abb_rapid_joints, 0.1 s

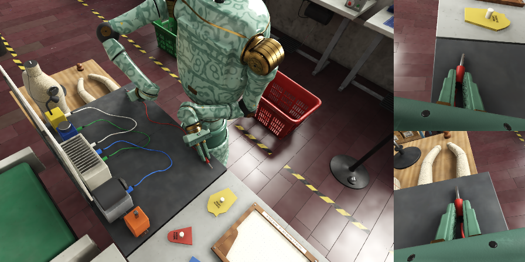R joints 81 21 -130 109 116 -135 61, 315 -273 15, 3 -79 -62, -100 -3 0, 13. L joints -8 -1 -29 114 -7 -141 -37, 295 251 15, 15 78 -61, 98 -21 -2, 13. Torso joints 359. Base. Camera 776 573 922, -48 -39 -79, -72 69 9
T_ROB_R: MoveAbsJ [80.8,21.4,-130.0,109.3,115.9,-134.6,60.6], vmax, fine, tool0;
T_ROB_R: g_MoveTo 12.7;
T_ROB_L: MoveAbsJ [-7.8,-1.2,-29.0,113.8,-7.2,-141.1,-37.0], vmax, fine, tool0;
T_ROB_L: g_MoveTo 12.8;
Set_torso [359.1];
Set_base [0.0,0.0,0.0];

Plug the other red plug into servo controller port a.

T_ROB_R: MoveAbsJ [82.2,20.8,-130.8,111.5,115.9,-135.5,60.8], vmax, fine, tool0;
T_ROB_R: g_MoveTo 0.0;
T_ROB_L: MoveAbsJ [-8.0,-0.2,-29.5,115.5,-6.3,-141.1,-38.7], vmax, fine, tool0;
T_ROB_L: g_MoveTo 0.0;
Set_base [0.2,0.0,0.0];
